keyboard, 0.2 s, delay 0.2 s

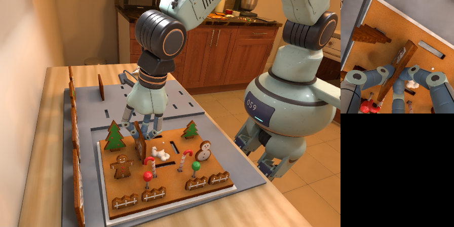R -39 347 424, -12 99 4, 93 10 35, 5, tips 0 -13 147, 7 7 144, -7 6 144. Base. Camera 447, 5 55 83, 100 -10 0

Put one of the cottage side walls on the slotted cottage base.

> f3 x5
